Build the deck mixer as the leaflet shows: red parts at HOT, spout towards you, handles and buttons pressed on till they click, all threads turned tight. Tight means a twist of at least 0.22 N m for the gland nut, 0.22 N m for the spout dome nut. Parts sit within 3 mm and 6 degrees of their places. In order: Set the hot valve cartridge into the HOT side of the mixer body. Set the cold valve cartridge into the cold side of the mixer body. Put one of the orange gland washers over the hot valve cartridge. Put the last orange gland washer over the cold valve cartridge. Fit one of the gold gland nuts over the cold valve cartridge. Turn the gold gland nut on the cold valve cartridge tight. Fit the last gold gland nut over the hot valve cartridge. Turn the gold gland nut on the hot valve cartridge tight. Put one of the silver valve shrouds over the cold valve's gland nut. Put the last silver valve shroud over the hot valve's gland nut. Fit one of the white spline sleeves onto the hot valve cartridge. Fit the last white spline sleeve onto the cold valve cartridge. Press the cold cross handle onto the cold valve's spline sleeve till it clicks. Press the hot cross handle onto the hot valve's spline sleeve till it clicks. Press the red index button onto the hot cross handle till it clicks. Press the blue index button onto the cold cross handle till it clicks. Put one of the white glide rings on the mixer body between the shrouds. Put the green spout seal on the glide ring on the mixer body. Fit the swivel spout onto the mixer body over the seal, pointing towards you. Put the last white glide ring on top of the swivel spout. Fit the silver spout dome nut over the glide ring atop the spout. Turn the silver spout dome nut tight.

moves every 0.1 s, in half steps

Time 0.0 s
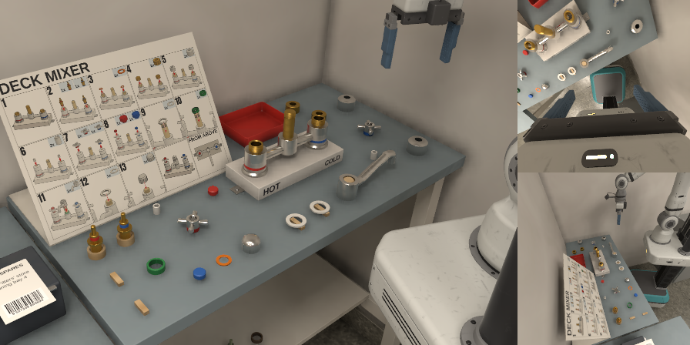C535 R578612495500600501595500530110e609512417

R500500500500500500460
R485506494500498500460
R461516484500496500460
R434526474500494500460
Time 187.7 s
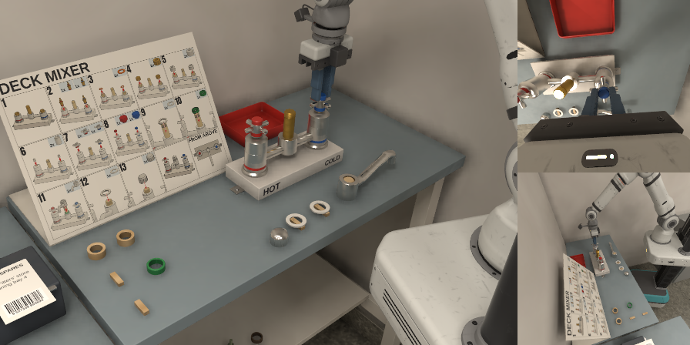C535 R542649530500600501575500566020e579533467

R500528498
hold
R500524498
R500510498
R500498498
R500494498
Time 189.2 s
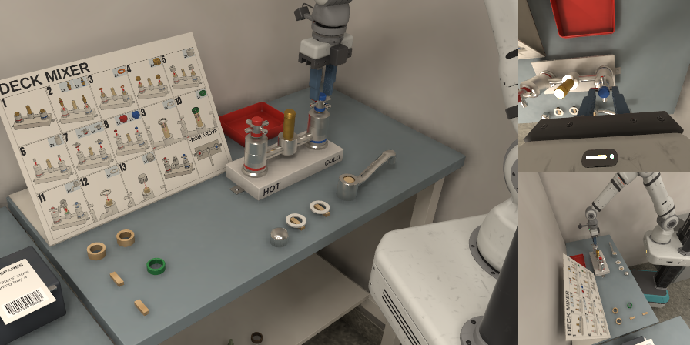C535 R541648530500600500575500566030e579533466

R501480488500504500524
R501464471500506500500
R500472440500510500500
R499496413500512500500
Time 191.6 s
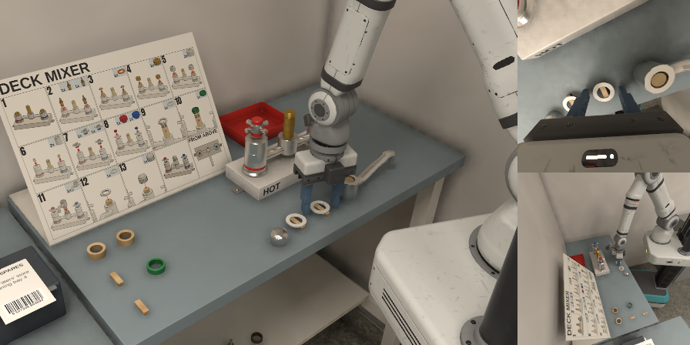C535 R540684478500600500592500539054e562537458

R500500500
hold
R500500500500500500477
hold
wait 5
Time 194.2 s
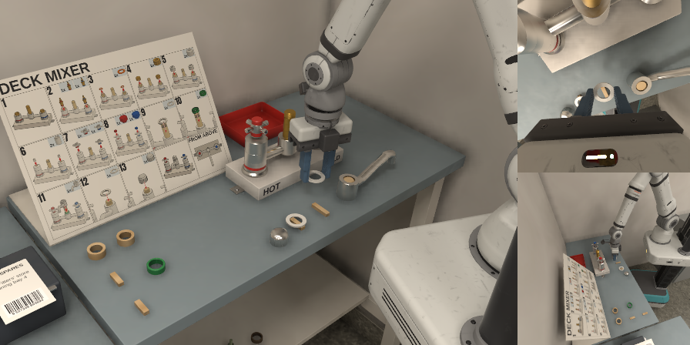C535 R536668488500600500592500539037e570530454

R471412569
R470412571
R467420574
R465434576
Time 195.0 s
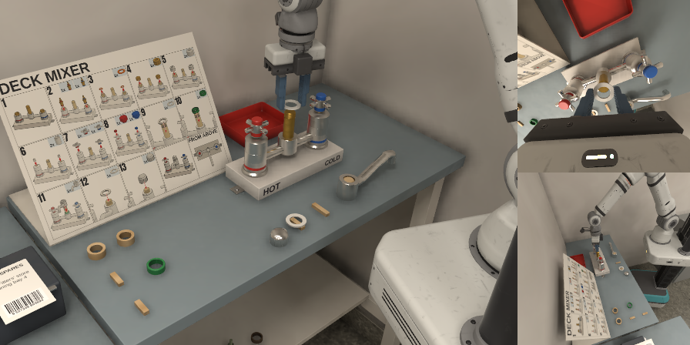C535 R525646515500600500592500539037e572532459

R500504500
hold
hold
hold
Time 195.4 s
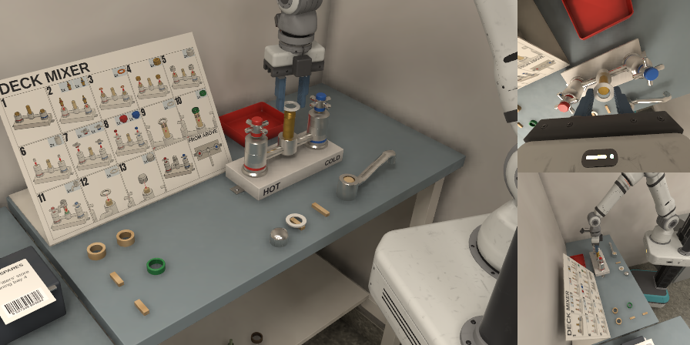C535 R524648516500600500592500539037e572532459

R500508498
R500516498
R500518500
R500516500
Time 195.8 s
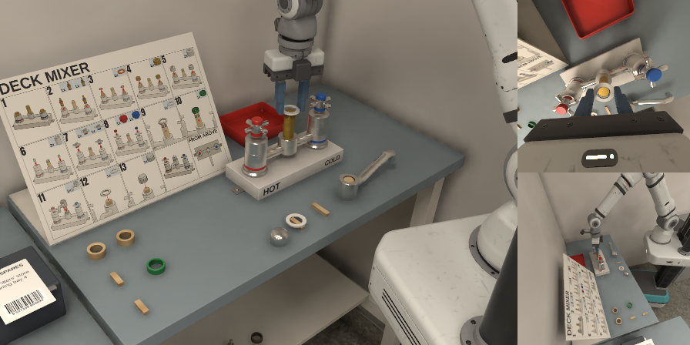C535 R524650515500600500592500539037e571533460

R500530500
R500550500
R500562500
R500560500
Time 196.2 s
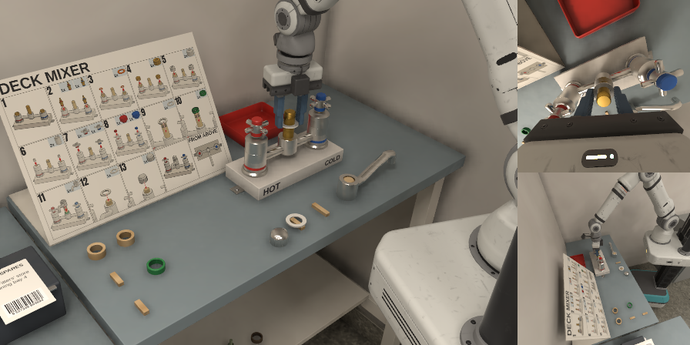C535 R524658515500600500592500539037e568537463

R500540500
R500518500
R500504500
hold
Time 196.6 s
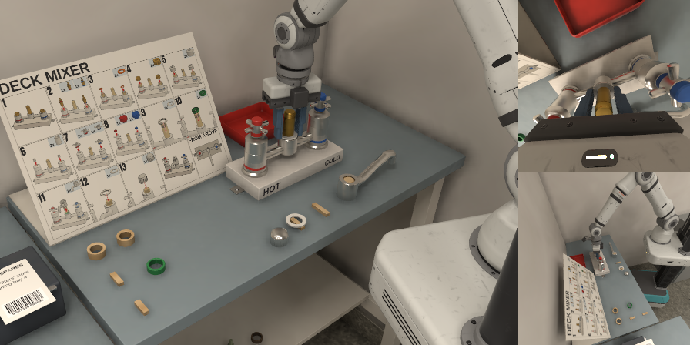C535 R524664515500600500592500539037e566539466

hold
R500504500500500500510
R500504500500500500509
hold
hold
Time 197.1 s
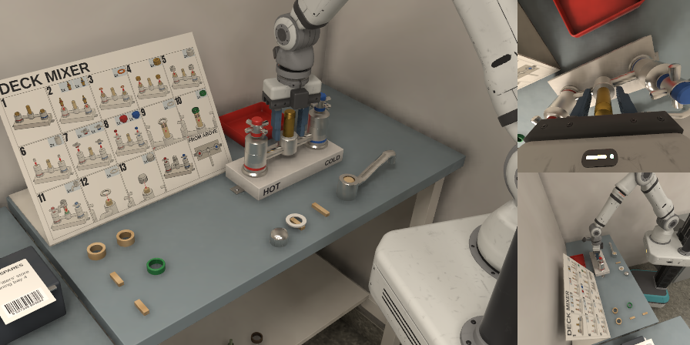C535 R525665516500600500592500539046e566539466

hold
hold
hold
hold
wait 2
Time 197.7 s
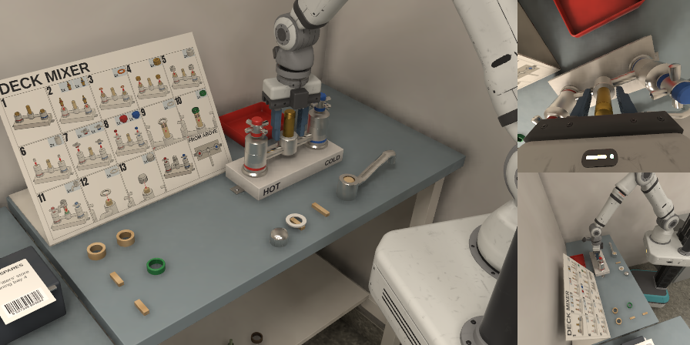C535 R524665515500600500592500539046e566539466

R500472498
R500444498
R500416498
R496408493498498500500
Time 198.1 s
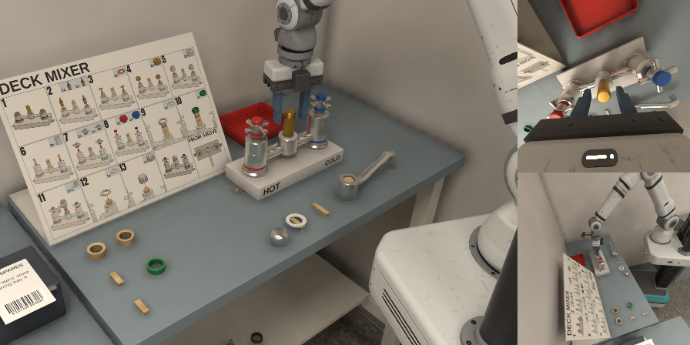C535 R524652515500600500592500539046e569535462

R475426467498494500500
R454456435500492500500
R441482415500492500500
R436496410500492500500
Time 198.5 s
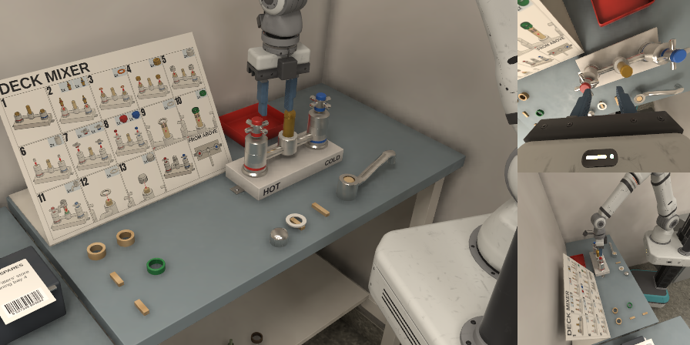C535 R515644502500600500590500544046e570529452

R436500410500490500500
R436504410500490500500
R440516411498492500500
R441530415498492500500
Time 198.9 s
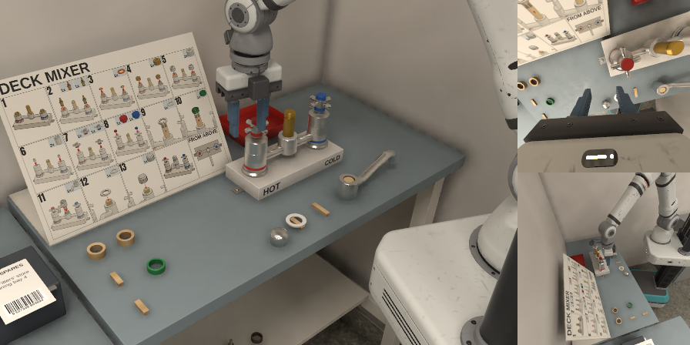C535 R501646483501600500587499550046e564529444

R442542420500490502500
R443550420500490502500
R445554421500492500500
R445554423500492500500
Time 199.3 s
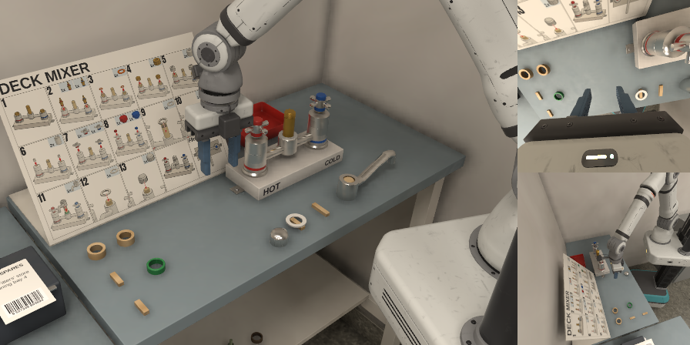C535 R489657466501600501583499555046e553534439

R445554421498492500500
R445552421498492501500
R443552422500490502500
R443552422500490502500
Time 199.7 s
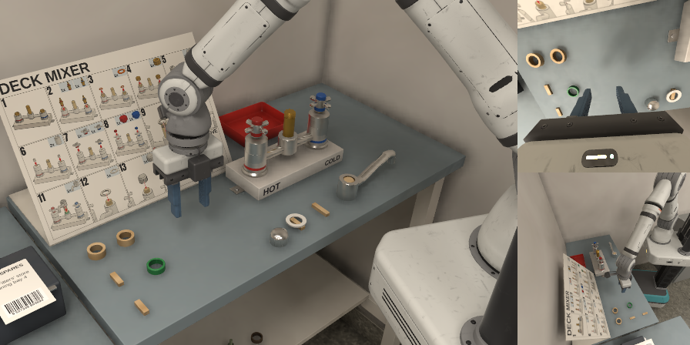C535 R477668450500600500579500561046e542542433

R445552423500492500500
R448550425500492500500
R456542436500494502500
R465532450500494502500
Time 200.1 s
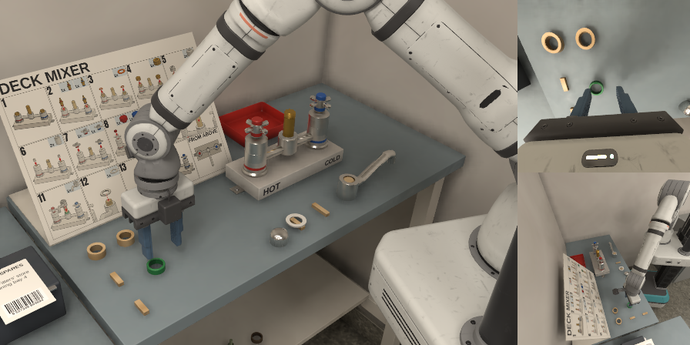C535 R468677437501600500577499564046e532552426

R480518472
hold
hold
hold
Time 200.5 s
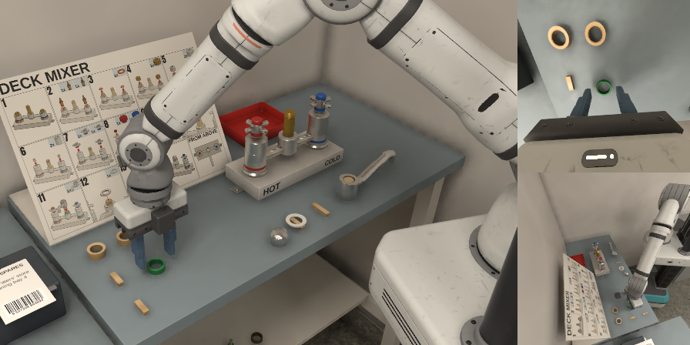C535 R465679433500600500576500566046e530554424

R500512502
R500524502
R500526500
R500520500
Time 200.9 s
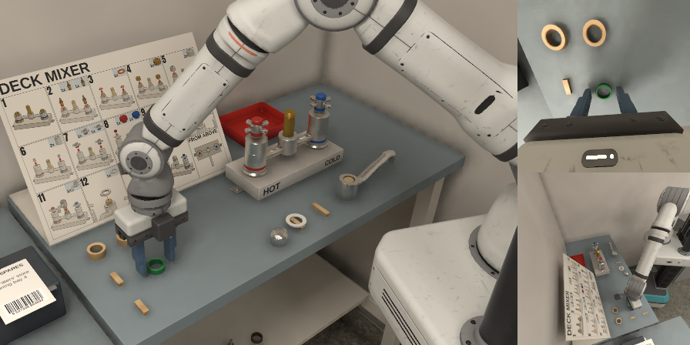C535 R465684433500600500576500566046e528556424

R502512500
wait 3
R500498500500500500481
hold
hold
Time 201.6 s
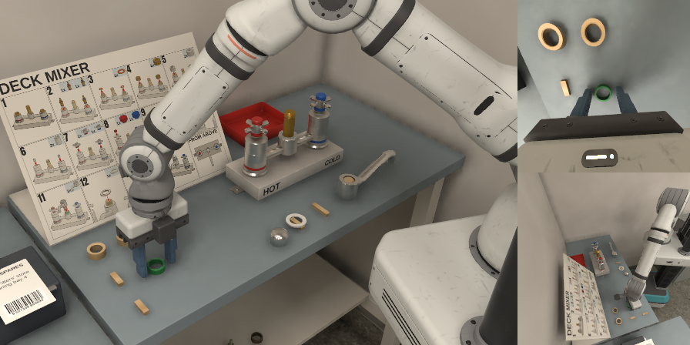C535 R465685433500600500576500566046e528557424

hold
hold
hold
hold
hold
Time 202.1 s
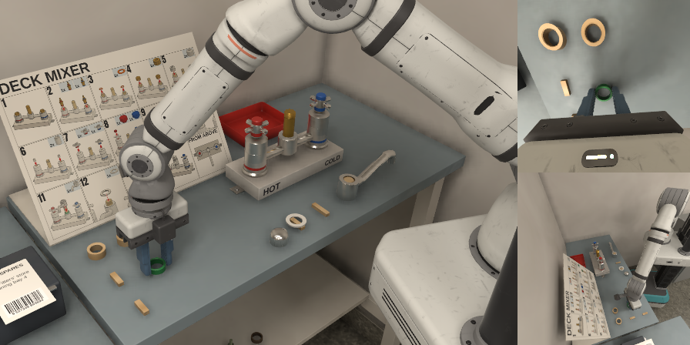C535 R465684433500600500576500566031e528557424

hold
hold
R500500500500500500495
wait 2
R505484505
R511466515
R523454532
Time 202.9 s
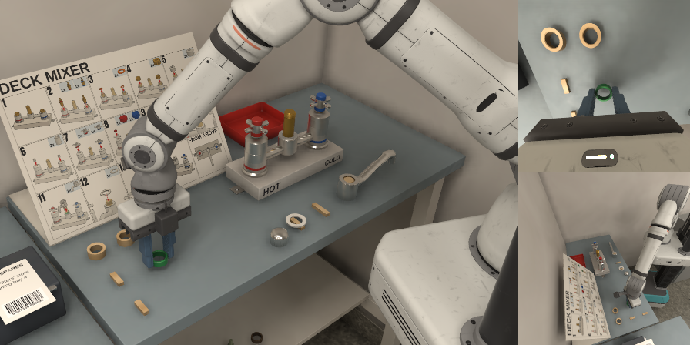C535 R467680435500600500575500566030e529555425

R537452550
R547450567
R554446575
R557444578
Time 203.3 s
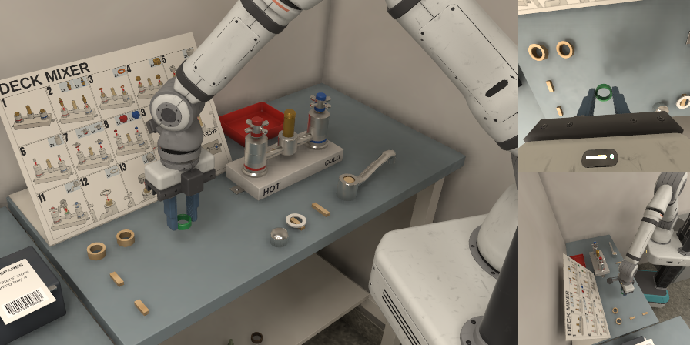C535 R477669449500600500576500566030e538545431

R557444580
R555444579
R555444579
R557442578
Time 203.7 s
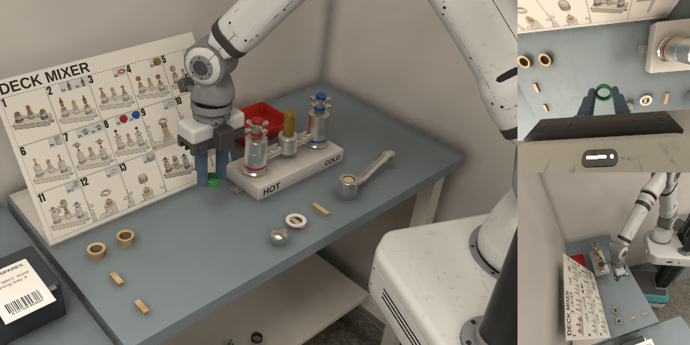C535 R489658466500600500576500566030e550536438

R557442578
R555444577
R555446579
R556456582
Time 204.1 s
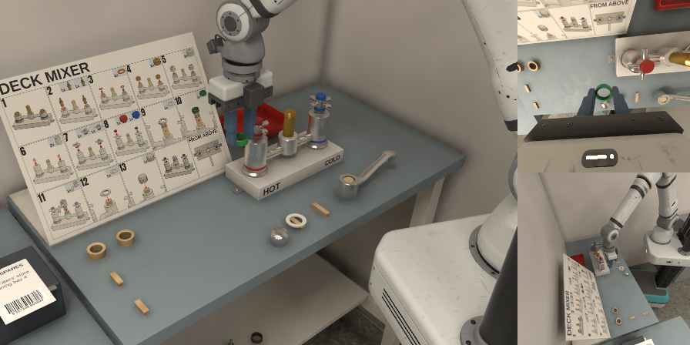C535 R501646483500600500576500566030e561530443

R559468585
R563484588
R564496590500500500500
R562502590
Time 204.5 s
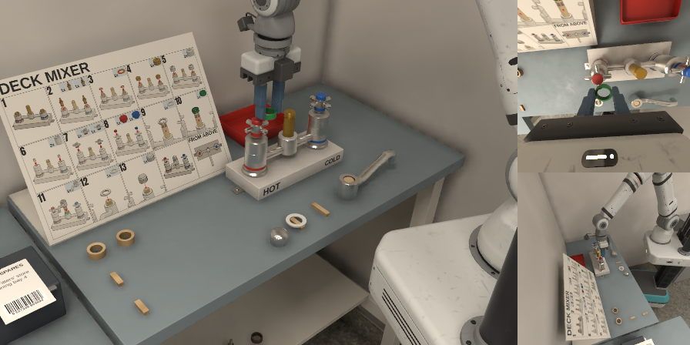C535 R513643499500600500575500566030e569529450

R559506585
R552510573
R539514557
R521514532
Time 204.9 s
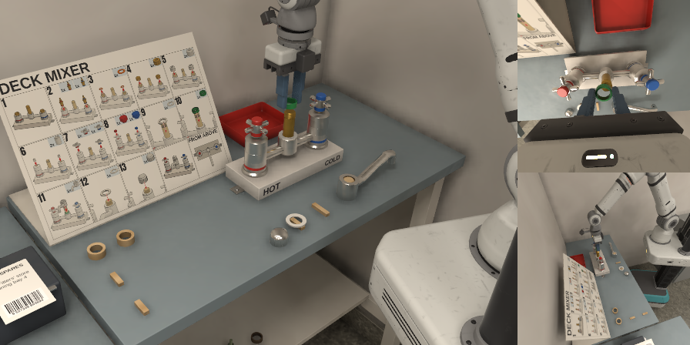C535 R524645515500600500576500566030e572531458

R508512510
hold
hold
hold
R498506500
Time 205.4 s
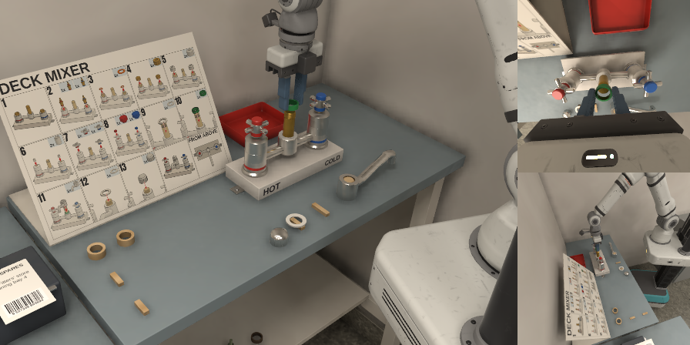C535 R525647516500600500575500566030e572532459

R498514500
R500516500
R500518500
R500530500
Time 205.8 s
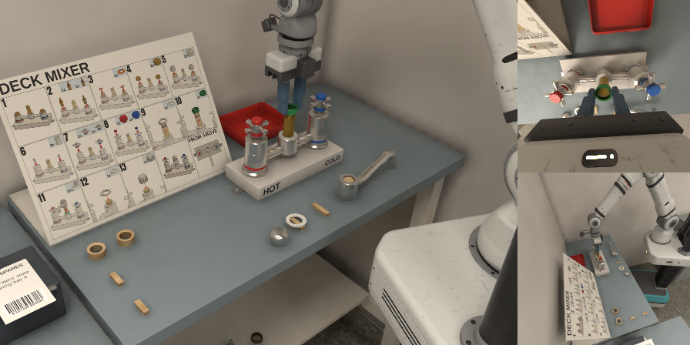C535 R524650516500600500575500566030e571533460

R500548500
R500558500
R500556500
R500538500
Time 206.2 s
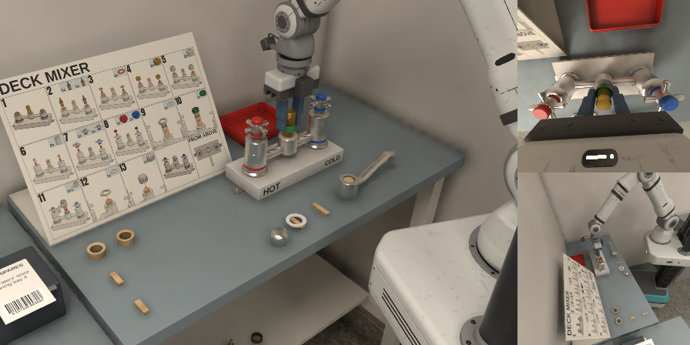C535 R524661516500600500575500566030e567537464

R500518500
R500506500
hold
hold
R500502498500500500510
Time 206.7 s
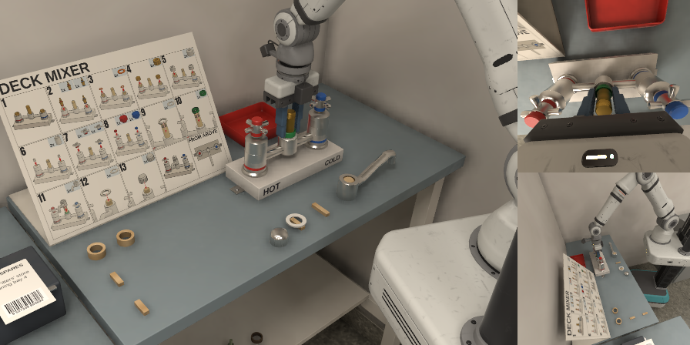C535 R524663516500600500575500566030e566538465

R500502498500500500509
hold
hold
R500500500
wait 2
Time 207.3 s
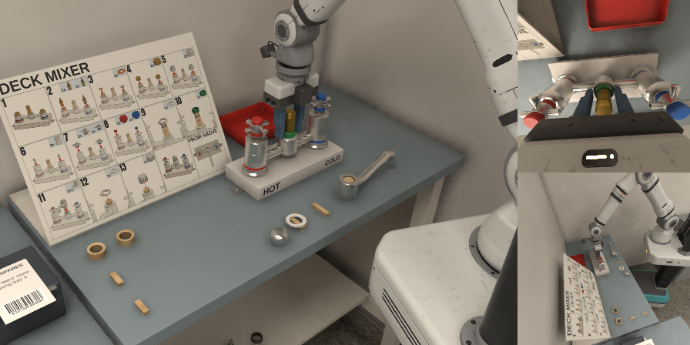C535 R524663516500600500575500566039e566539465

hold
R500470500500500500519
R502440499500498500500
R508416494500482500500
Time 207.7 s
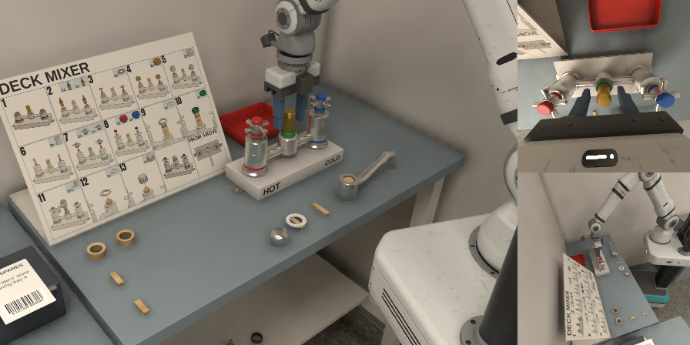C535 R524657516500600500575500566050e569536463

R518418486500464500500
R540450471500442500500
R562490456500426500500
R568524451500420500500
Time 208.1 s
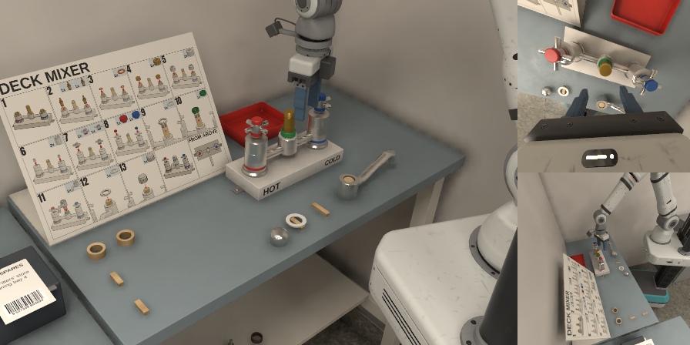C535 R534647508500600501538500592058e577528455

R563544454500420500500
R558558459498418500500
R555564462498418500500
R553566461500418500500
